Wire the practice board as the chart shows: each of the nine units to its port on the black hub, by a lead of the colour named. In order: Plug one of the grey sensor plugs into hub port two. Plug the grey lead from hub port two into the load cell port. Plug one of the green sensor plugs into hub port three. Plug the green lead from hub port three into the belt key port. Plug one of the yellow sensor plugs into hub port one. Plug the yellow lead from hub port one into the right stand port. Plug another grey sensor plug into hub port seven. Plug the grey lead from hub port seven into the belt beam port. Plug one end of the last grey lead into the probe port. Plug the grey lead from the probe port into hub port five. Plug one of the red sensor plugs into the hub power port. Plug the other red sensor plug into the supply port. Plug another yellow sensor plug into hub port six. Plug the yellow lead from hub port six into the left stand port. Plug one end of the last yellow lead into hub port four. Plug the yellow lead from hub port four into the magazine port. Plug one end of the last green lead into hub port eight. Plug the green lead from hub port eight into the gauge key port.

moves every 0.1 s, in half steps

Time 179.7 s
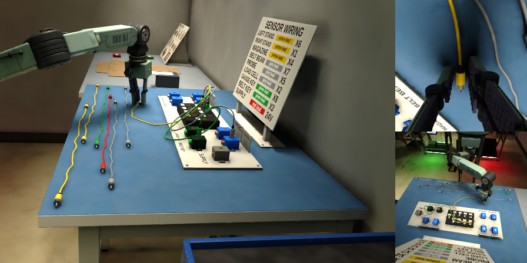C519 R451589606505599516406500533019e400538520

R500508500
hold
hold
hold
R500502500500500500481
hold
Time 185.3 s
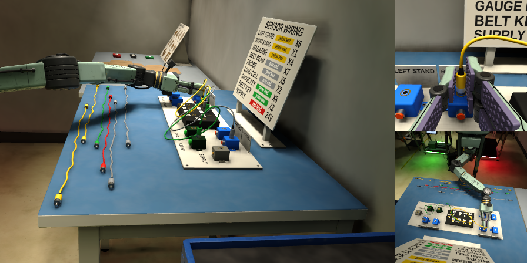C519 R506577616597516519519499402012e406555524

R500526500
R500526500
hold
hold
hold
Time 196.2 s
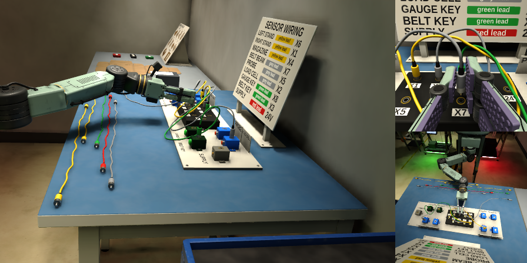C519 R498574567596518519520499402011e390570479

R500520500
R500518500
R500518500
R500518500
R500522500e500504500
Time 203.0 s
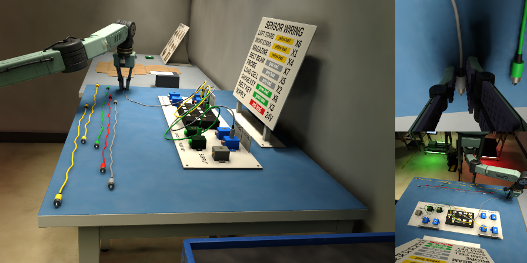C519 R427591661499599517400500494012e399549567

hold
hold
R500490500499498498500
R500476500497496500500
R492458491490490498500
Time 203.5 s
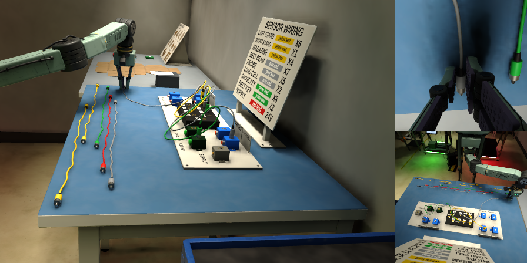C519 R427589661499599516400500493012e399548568

R482444476482480497500
R479434452472470495500
R487428430467464492500
R502432419464462489500
R517442419464460486500
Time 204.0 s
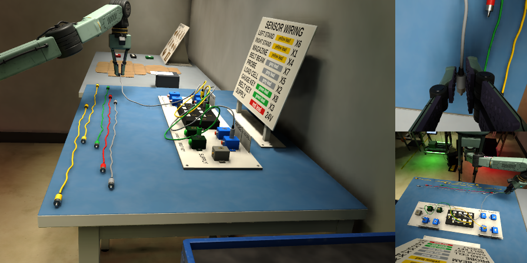C519 R424571647504600492406501466012e393537570

R534452429466460485500
R547456435466460482500
R559458446466460479500e480468499
R568460457469460476500
R579462469472460474500
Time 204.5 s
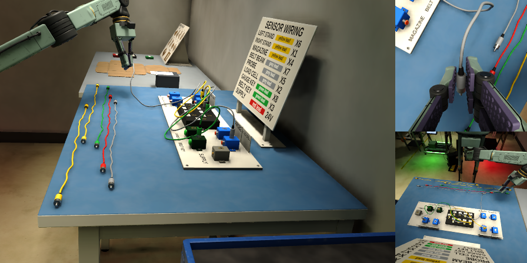C519 R436560632528591469425500434012e389528569

R591466477472460471500
R590470478477460470500
R589472471480458467500e517490449
R581476456481458466500e531496413
R571484444484460466500e532498390
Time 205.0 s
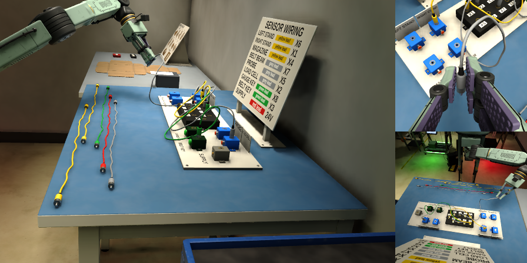C519 R457552625559574467451500413012e391526559

R565498441487460466500e535512378
R568514444488460465500e540540375
R567540461493460464500e547572386
R560560480496460464500e543588400
R549568492497460463500e528578407
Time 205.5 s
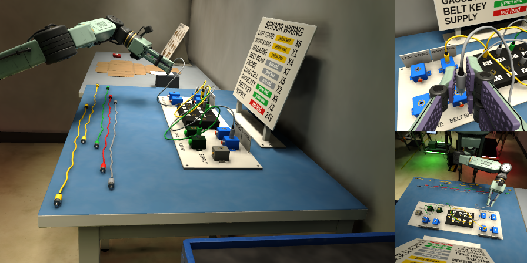C519 R475556612588547488487500401012e402539529

R536562498500460463500
R526554499504464468500
R518542500505470475500
R511526501503480485500
hold
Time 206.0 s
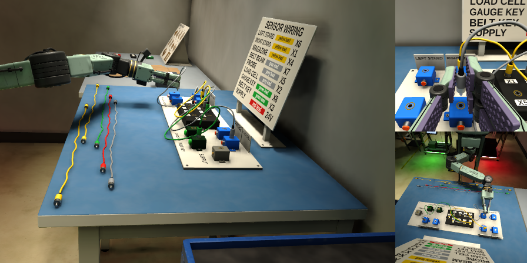C519 R483570611596519519519500402012e403551512

R500502500
hold
hold
hold
hold
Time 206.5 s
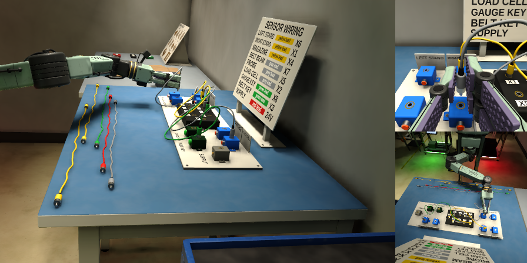C519 R483570611596519519520500402012e403551512

R500510500499502498500
R498520501
R498526501
R500522500
R500520500
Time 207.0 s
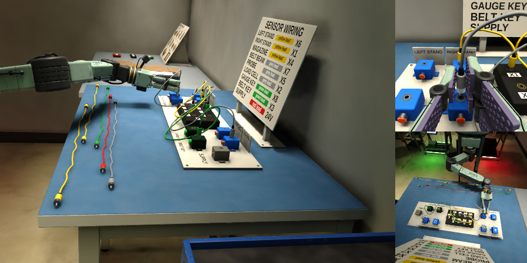C519 R483575611597518518519499402012e404554512

R500518500
R500516500
R500518500e501504502
R502524499e501504502
R503526500
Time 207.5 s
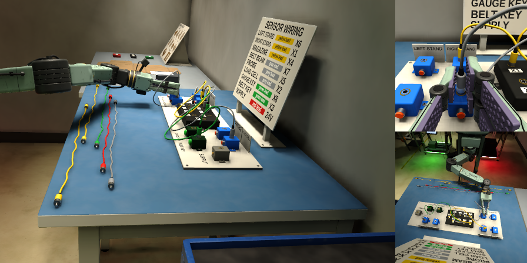C519 R482578611597516518519499402012e404555512

R503526500
hold
hold
R503506500
R503498500
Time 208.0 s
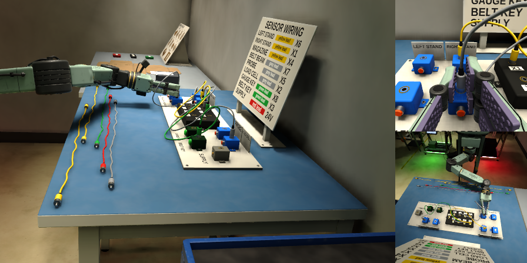C519 R483579611597517518519499402012e404556513

hold
R500496500
hold
hold
R500498500500500500510
R500498500500500500508
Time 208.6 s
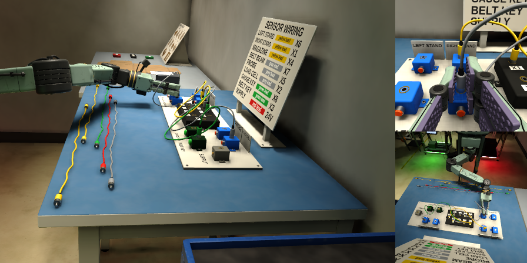C519 R483578611597519518519499402013e404555512

hold
hold
R490498498
R474494494500498503500
R454484489498496510500
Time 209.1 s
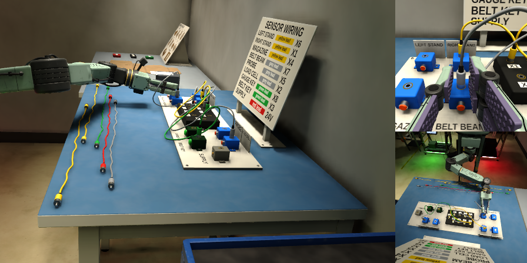C519 R480578611596519519519499402020e404554511

R437472485497494518500e478456469
R423456482494490526500
R412440478491488532500e465450453
R418438457489486536500e465476438
R442452421487484537500e455490417
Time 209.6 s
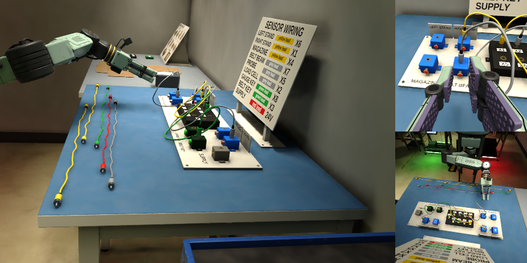C519 R458564602585546526530499405020e396544499

R468468390487484537500
R484482377486484536500
R492490375486484536500
R498494375486482536500
R501496372485482534500
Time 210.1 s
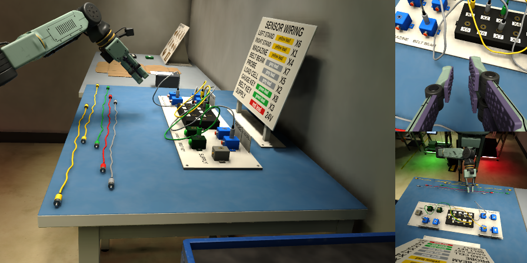C519 R455560570561573530544499410020e381546476

R504500375482480531500
R507502373482478531500e478518471
R506504376482476528500e487516482
R508506374481474527500e483498486
R508506374481472524500e486486493
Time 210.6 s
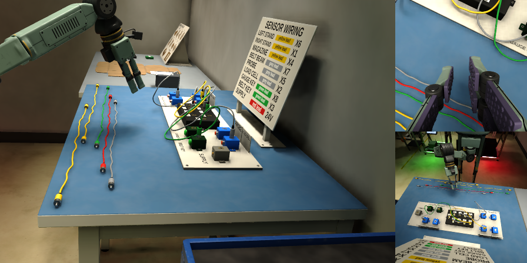C519 R456561536534590527563499422020e375549469

R509506373481472521500
R509508376482470518500
R509508376479468515500
R509510376481466514500
R508512377481466511500e499478508
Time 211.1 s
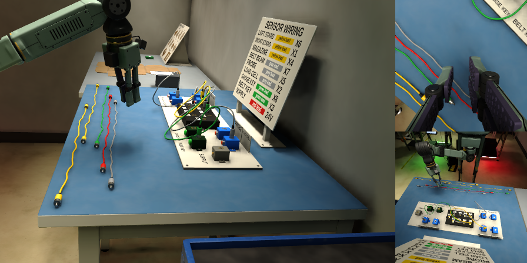C519 R458563503512598518583500445020e374547469

R508512374481466511500e502480511
R506510379481466509500
R509514379480464507500
R500518381481464506500
R487518387480464504500
